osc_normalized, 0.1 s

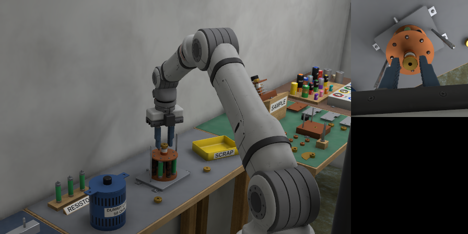R 554 -459 927, 0 0 -100, -61 -79 1, 32. Camera -109 852 1603, 40 -84 -37, -90 -44 4

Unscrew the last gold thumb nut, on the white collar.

[-0.005, -0.004, -0.001, 0.002, -0.013, -0.351, 0.43]
